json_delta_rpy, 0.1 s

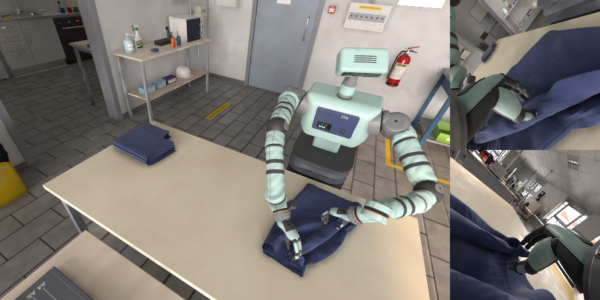R 708 28 42, 28 29 -91, 64 66 40, 38, tips 13 14 105, 18 64 105, 3 65 105. L 502 131 37, 0 0 -100, 21 98 0, 27, tips 13 -19 105, 18 -59 106, 4 -59 105. Base. Camera 1228 6 811, -71 -38 -60, -50 86 5

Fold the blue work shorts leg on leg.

{"right": {"grip": 0.31, "thumb": {"thumb_x": 0.0, "thumb_y": 1.4, "thumb_z": 0.0}, "index": {"index_x": 0.0, "index_y": -1.2, "index_z": 0.0}, "middle": {"middle_x": 0.0, "middle_y": -2.4, "middle_z": -0.5}}, "left": {"grip": 0.32, "middle": {"middle_x": 0.0, "middle_y": 1.0, "middle_z": -0.5}}}
